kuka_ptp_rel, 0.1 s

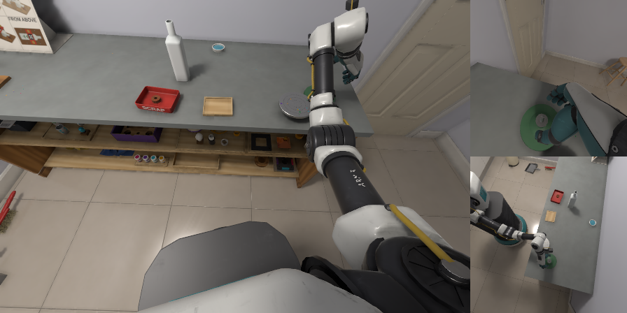R joints 63 24 62 -18 -94 96, 634 -550 130, 46 -4 -89, -30 -95 -11, 69, tips 15 5 124, 21 88 125, 4 90 125, -12 91 122, -27 86 110. Torso joints 216. Base. Camera 141 -22 512, 48 -15 -87, -23 -97 3

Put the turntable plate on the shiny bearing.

PTP_REL {A1 0.50, A2 1.23, A3 0.21, A4 4.15, A5 -1.92, A6 1.35}
GRIP(45.5)
SET_thumb({thumb_x 0.0, thumb_y 2.0, thumb_z 0.0})
SET_index({index_x 0.0, index_y -2.3, index_z 0.0})
SET_middle({middle_x 0.0, middle_y -3.2, middle_z 0.1})
SET_ring({ring_x 0.0, ring_y -3.2, ring_z 0.0})
SET_little({little_x 0.0, little_y -3.5, little_z 0.4})
